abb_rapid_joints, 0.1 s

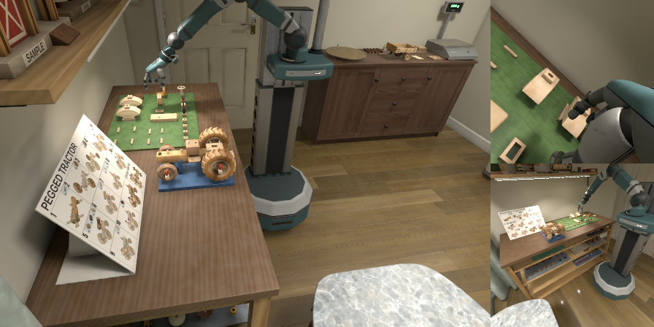R joints 90 49 83 11 0, 76 -682 977, 0 0 -100, 0 -100 0, 22, tips 15 25 124, 21 90 125, 6 35 76. Torso joints 716. Base. Camera 1520 -544 1560, -79 18 -59, 19 98 4
MoveAbsJ [90.0,48.9,83.0,11.2,0.0], vmax, fine, tool0;
g_MoveTo 22.4;
Set_thumb [15.3,24.8,124.5];
Set_index [21.0,89.9,125.5];
Set_middle [5.6,34.6,76.1];
Set_torso [716.2];
Set_base [0.0,0.0,0.0];

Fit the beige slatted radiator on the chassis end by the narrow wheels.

MoveAbsJ [89.7,48.9,83.0,11.2,0.1], vmax, fine, tool0;
g_MoveTo 22.3;
Set_thumb [15.4,24.1,124.2];
Set_index [20.9,89.7,125.5];
Set_middle [5.6,34.1,76.7];
Set_base [-45.6,0.0,0.1];
